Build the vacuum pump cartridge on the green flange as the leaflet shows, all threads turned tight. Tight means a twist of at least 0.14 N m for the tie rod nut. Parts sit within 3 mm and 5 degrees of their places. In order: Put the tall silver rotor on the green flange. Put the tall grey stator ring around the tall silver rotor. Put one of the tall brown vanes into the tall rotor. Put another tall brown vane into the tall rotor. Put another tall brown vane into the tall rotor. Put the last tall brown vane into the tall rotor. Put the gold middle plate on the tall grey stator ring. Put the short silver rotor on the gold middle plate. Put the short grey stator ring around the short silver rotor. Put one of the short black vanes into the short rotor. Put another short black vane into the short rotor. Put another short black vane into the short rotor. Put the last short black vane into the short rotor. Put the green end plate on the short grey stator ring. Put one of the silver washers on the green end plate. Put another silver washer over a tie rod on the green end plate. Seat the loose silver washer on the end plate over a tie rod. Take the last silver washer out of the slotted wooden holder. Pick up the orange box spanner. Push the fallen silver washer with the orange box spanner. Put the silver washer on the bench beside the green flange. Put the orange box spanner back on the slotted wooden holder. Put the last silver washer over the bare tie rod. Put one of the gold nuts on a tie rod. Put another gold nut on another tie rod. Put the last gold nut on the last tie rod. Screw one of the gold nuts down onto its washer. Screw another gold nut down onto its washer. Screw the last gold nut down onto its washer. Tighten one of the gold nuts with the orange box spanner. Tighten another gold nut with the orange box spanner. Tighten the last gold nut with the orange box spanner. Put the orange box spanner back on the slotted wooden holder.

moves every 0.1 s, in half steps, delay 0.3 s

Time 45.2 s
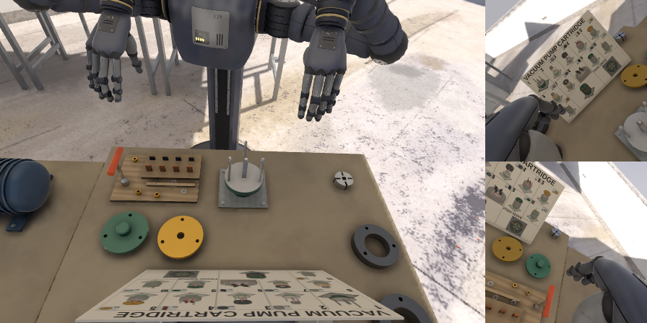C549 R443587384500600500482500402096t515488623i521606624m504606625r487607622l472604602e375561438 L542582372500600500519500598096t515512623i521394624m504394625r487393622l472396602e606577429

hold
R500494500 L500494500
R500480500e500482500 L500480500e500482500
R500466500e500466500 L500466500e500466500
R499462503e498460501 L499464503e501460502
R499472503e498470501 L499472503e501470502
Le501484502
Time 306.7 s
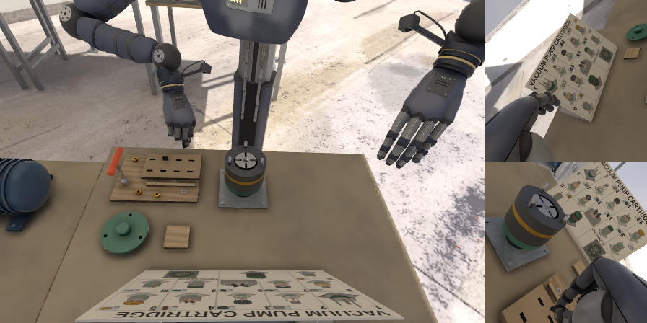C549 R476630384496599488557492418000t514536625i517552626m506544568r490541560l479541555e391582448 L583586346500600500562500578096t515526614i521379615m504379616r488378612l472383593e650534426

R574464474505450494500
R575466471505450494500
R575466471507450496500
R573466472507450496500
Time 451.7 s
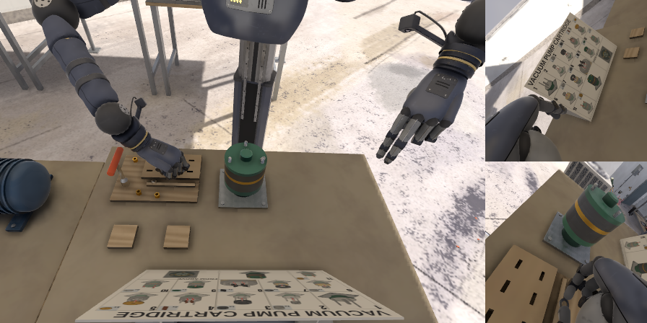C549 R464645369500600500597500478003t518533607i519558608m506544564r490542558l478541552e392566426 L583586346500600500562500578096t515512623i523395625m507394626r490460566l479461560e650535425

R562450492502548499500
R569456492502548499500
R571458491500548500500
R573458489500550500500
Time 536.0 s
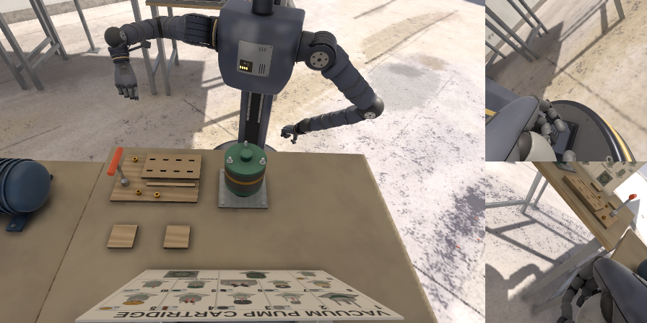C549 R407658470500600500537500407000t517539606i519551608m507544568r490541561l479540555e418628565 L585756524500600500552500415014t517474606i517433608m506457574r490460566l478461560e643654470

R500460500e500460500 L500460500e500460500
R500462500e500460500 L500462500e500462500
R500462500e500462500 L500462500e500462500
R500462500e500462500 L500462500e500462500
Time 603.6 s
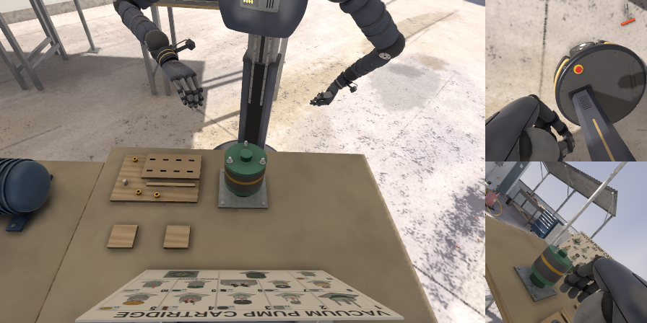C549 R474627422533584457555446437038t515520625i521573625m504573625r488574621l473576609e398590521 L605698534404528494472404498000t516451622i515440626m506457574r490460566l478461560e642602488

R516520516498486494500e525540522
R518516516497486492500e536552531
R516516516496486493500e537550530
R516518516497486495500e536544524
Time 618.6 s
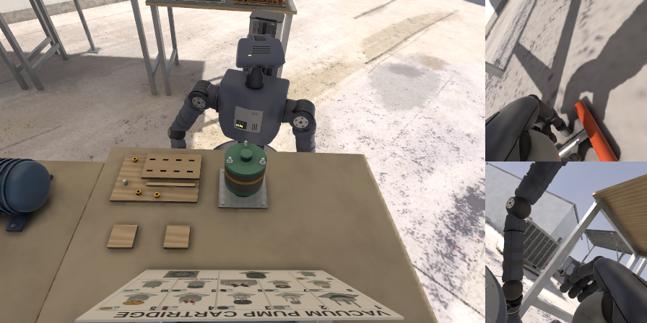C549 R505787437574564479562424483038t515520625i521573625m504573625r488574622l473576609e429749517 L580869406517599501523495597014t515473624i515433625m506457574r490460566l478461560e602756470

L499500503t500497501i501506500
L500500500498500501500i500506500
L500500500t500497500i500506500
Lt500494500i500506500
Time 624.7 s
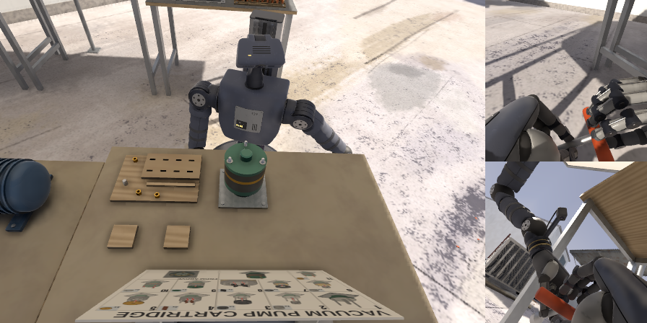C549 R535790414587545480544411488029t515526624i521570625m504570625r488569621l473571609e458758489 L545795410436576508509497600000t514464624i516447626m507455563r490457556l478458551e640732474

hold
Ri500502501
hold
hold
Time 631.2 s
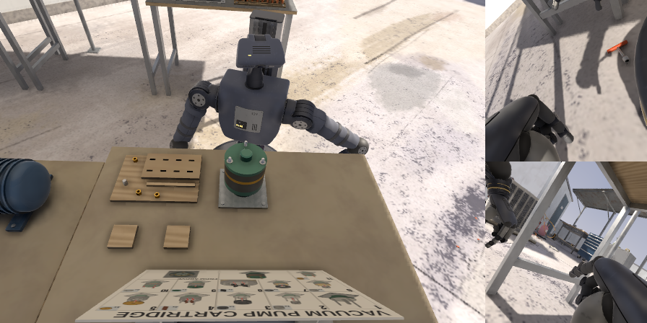C549 R502801408555581479567442453072t515488623i515606623m506544574r490540566l479539560e432751496 L581811432511599501569491572022t515487624i516444626m506457574r490460566l479461560e653711469

R446556491516518528500 L568510546491556462500t500493500
R451558492518518526500 L564508548492556464500t500493500
R456562491518518526500 L562506545495556465500t500494500
R461564493518516526500 L556504544496558466500t500494500
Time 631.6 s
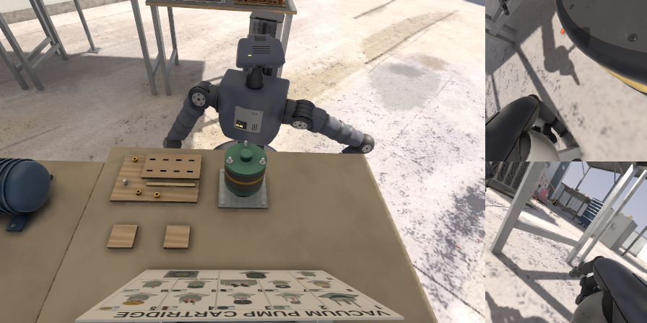C549 R488813406535592484569463438072t515488623i515606623m506544574r490540566l479539560e424746493 L598815442538591483587471540013t515478625i516444626m506457574r490460566l479461560e655704468

R467566494517516525500 L555502545495558467500t500494500
R472566495515518526500 L550500546496560469500t500494500
R478564493513514523500 L543498546498560472500t500494500
R483562497509508513500 L538498545499560474500t500495500
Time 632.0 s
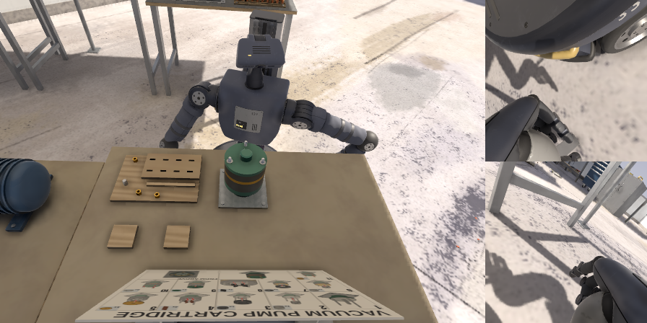C549 R477829405512599495564488424072t515488623i515606623m506544574r490540566l479539560e426746487 L613815452548576456584447499004t516470625i516444626m506457574r490460566l479461560e657700467

R487558499 L533498545498562475500t500496499i501505499m500500499r500500499
R492550498 L529496546499562477500t499499500i500501500m499500500r500499500
R496536498498500501500 L523494548500562478500t500499500i500499500r500500501
R498518501 L519494550498564479500t499500500r500500501
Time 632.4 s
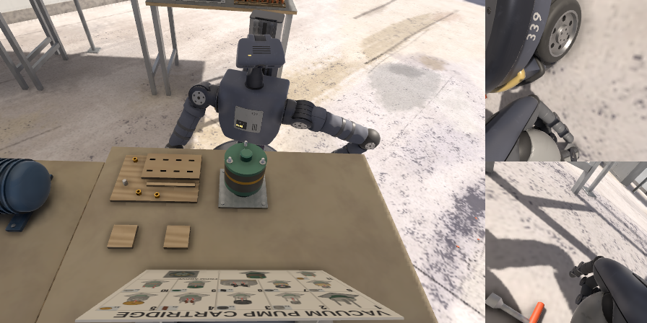C549 R473841404502600502559500420072t515488623i515606623m506544574r490540566l479539560e434749482 L620814460539568437566432468000t516464625i516444626m506457574r490460566l479461560e657698468

L513494551499566481500t500499500
L505494554502564484500m501500500
L500492558500564486500
R500500500 L496492561499566488500
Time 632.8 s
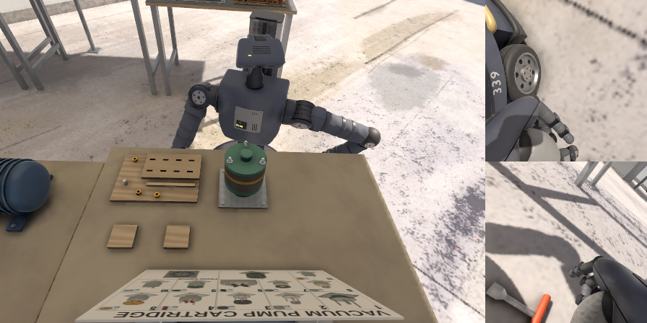C549 R472848404501600501559500420072t515488623i515606623m506544574r490540566l479539560e437750480 L624813470514562423532424444000t515463624i516444625m506457574r490460567l479461560e658697469

L491490564499566491500
L487488567498566494500
L481486571499566496500
L476484575498566497500
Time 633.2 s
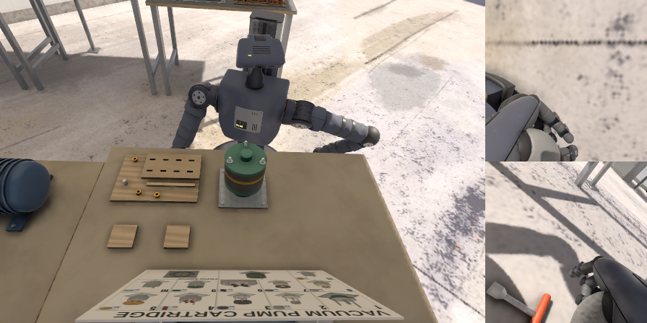C549 R472848404501600501559500420072t515488623i515606623m506544574r490540566l479539560e437750480 L622811483481562424494422437000t515462624i516444625m507457574r490460567l479461560e658698472

L469482579496568501500
L464478582496568505500
L461472585496566508500e496514512
L458468584492562510500
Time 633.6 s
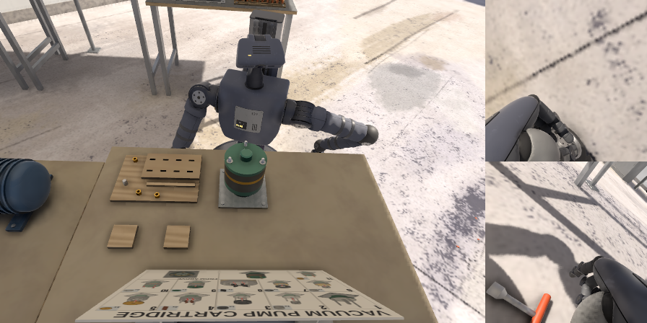C549 R472848404501600501559500420072t515488623i515606623m506544574r490540566l479539560e437750480 L616808500448562442462422450000t515462624i516444625m507457574r490460567l479461560e658699476

L458468577491556511500
L461468570493548512500
L464470558495538511500
L470476545495528511500
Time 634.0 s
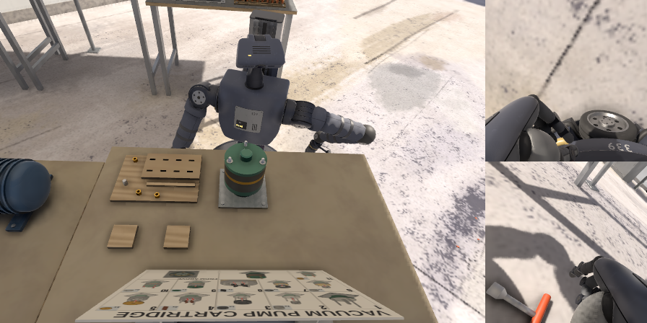C549 R472848404501600501559500420072t515488623i515606623m506544574r490540566l479539560e437750480 L607802520422556471449417477000t515462624i516444625m507457574r490460567l479461560e657702480

L478482532496520508500
L491490516498512504500
hold
hold
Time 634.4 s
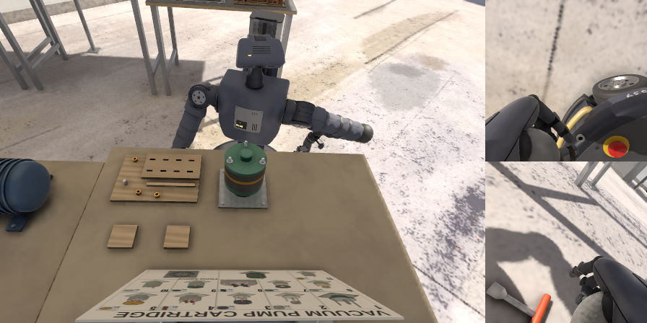C549 R472848404501600501559500420072t515488623i515606623m506544574r490540566l479539560e437750480 L599795532413548491452413494000t515462624i516444625m507457574r490460567l479461560e656703483

hold
R500502500 L500502500
R500510500e499510498 L500510500e500512500
R500526500e499526498 L499526498e500528500
R500540500e502538499 L499540498e498540501
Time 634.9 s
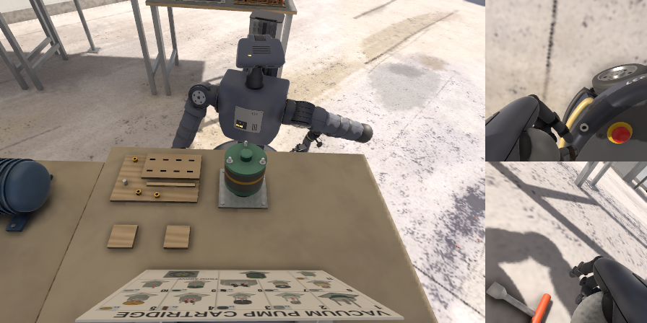C549 R472848404501600501559500420072t515488623i515606623m506544574r490540566l479539560e437750480 L598794534412548494453412496000t515462624i516444625m507457574r490460567l479461560e656703483

R500546500e505542497 L500546500e499544503
R500544500e503542498 L501544502e499542503
R500534500e495540503 L501532502e502536499
R502516499e493524504 L500516500e502520499
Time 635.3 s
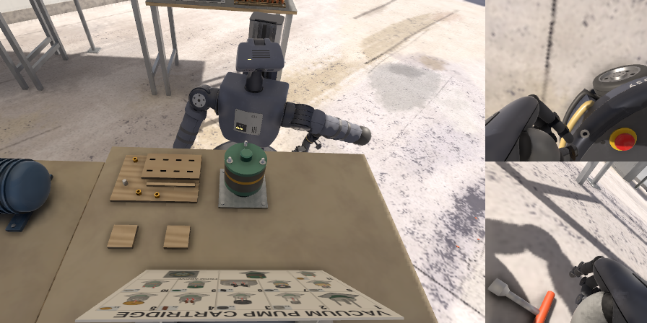C549 R472855404501600501559500420072t515488623i515606623m506544574r490540566l479539560e437757479 L598801533412548493453412496000t515462624i516444625m507457574r490460567l479461560e656711483

Le500506500
L500500500
hold
hold
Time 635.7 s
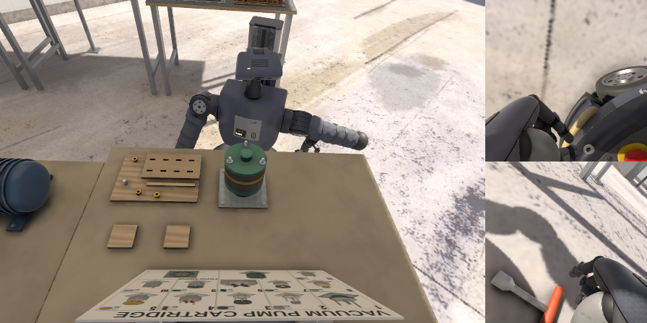C549 R472860404501600501559500419072t515488623i515606623m506544574r490540566l479539560e437762480 L598807534412548494453412496000t515462624i516444625m507457574r490460567l479461560e656716483

hold
hold
hold
hold
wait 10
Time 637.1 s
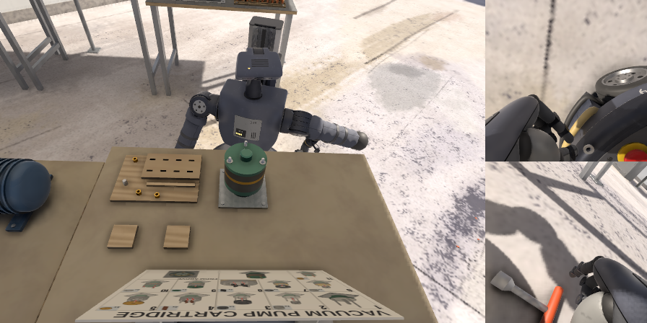C549 R472860404501600501559500420072t515488623i515606623m506544574r490540566l479539560e437762480 L598807534412548494453412496000t515462624i516444625m507457574r490460567l479461560e656716483

hold
hold
hold
hold
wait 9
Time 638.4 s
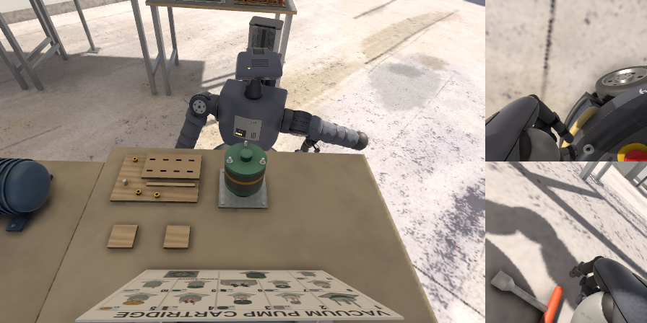C549 R472860404501600501559500420072t515488623i515606623m506544574r490540566l479539560e437762480 L598807534412548494453412496000t515462624i516444625m507457574r490460567l479461560e656716483

hold
hold
hold
hold
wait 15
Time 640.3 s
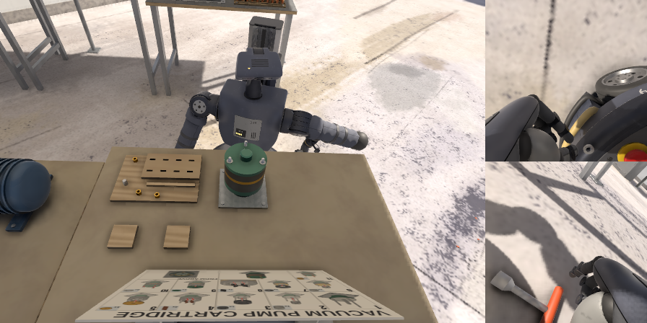C549 R472860404501600501559500420072t515488623i515606623m506544574r490540566l479539560e437762480 L598807534412548494453412496000t515462624i516444625m507457574r490460567l479461560e656716483

hold
hold
hold
hold
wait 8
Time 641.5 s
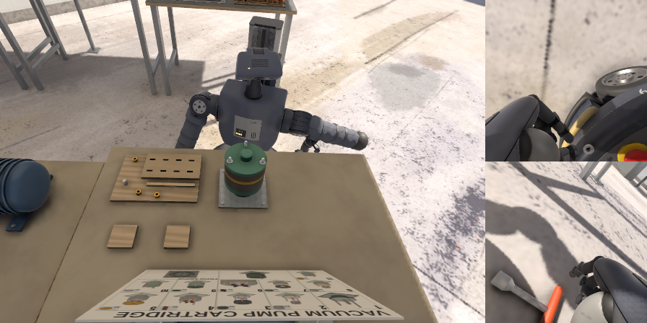C549 R472860404501600501559500420072t515488623i515606623m506544574r490540566l479539560e437762480 L598807534412548494453412496000t515462624i516444625m507457574r490460567l479461560e656716483

hold
hold
hold
hold
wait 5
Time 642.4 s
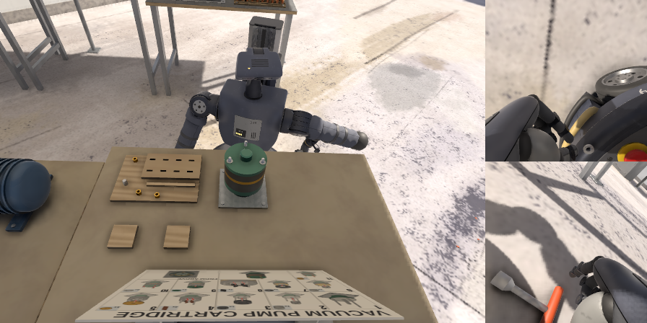C549 R472860404501600501559500420072t515488623i515606623m506544574r490540566l479539560e437762480 L598807534412548494453412496000t515462624i516444625m507457574r490460567l479461560e656716483

Lt500504500
Lt499511500
Lt498519502
Lt497521501
Lt497521500
Lt497518498
hold
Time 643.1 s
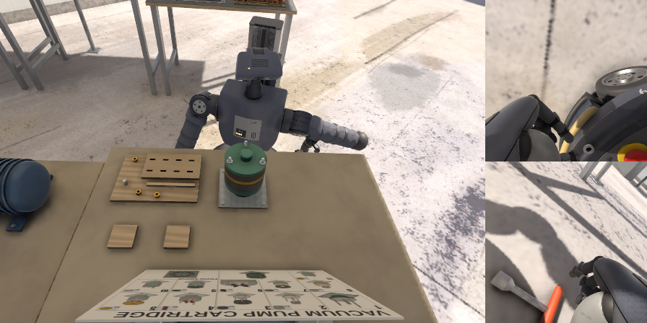C549 R472860404501600501559500420072t515488623i515606623m506544574r490540566l479539560e437762480 L598807534412548494453412496011t514476626i516444625m507457574r490460567l479461560e656716483

Lt499505499
hold
hold
hold
